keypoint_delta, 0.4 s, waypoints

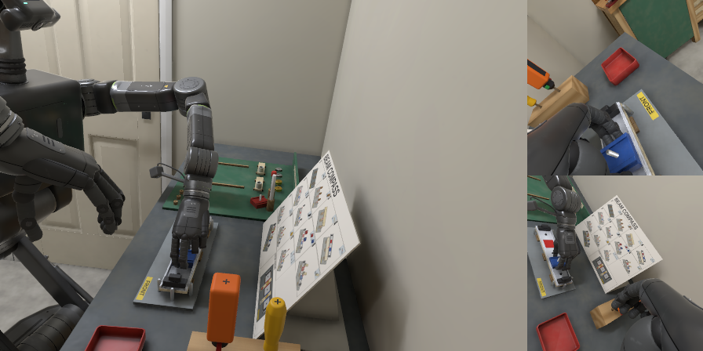R -220 281 388, 0 100 0, 84 0 54, 64, tips 14 7 124, 21 86 126, 4 87 126, -13 87 122, -27 89 109. L -126 541 661, 1 100 -2, 3 2 100, 38, tips 15 -18 125, 24 -70 125, 6 -70 124, -10 -43 56, -22 -42 51. Base. Camera 593, 5 43 90, 99 -11 0

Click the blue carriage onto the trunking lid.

R503501498503501503496501498t500500500i500500500m500500500r500500500l500500500 L501496500499499487499501516t504463489i498518495m500515495r500501500l500500500 B500500500
